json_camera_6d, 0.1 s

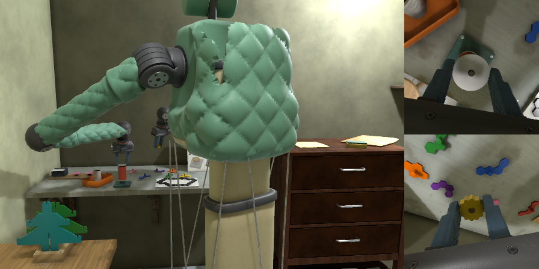R -269 68 1935, -22 91 35, -64 14 -76, 30. L -455 157 1794, -13 90 41, 91 -6 42, 46. Base. Camera 553, 0 -99 -15
{"right": {"position": [-0.269, 0.068, 1.935], "rotation": [0.739, 0.389, -0.550, -0.637, 0.140, -0.758], "gripper": 0.030}, "left": {"position": [-0.455, 0.157, 1.794], "rotation": [-0.400, -0.428, 0.810, 0.907, -0.057, 0.418], "gripper": 0.046}, "base": [0.000, 0.000, 0.000]}

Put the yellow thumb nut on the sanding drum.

{"right": {"position": [-0.269, 0.068, 1.934], "rotation": [0.739, 0.389, -0.550, -0.637, 0.140, -0.758], "gripper": 0.022}, "left": {"position": [-0.455, 0.165, 1.795], "rotation": [-0.400, -0.429, 0.810, 0.907, -0.057, 0.418], "gripper": 0.036}, "base": [0.000, 0.000, 0.000]}
